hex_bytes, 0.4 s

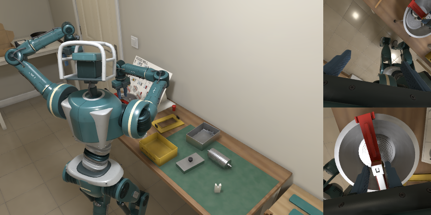R -251 842 1409, 1 100 0, 72 -1 69, 34. L -494 602 1351, -1 100 0, 93 1 -37, 110. Base. Camera 1020, 0 55 83, 100 0 0

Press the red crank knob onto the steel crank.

8008016EC800800800AFD800800800800800800000800800800
